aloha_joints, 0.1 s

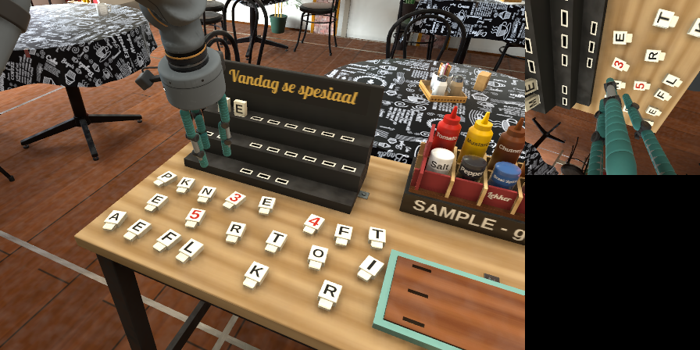R joints -33 32 35 87 -13 52 21, 671 104 125, 24 2 -97, -54 -83 -15, 42. Torso joints 712. Base. Camera 153 -252 511, 74 35 -58, 43 -90 1
[-0.583, 0.554, 0.612, 1.513, -0.222, 0.907, 0.367, 0.33, 0.712, 0.000, 0.000, 0.000]

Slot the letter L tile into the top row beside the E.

[-0.505, 0.501, 0.639, 1.514, -0.277, 1.155, 0.268, 0.33, 0.712, 0.000, 0.000, 0.000]
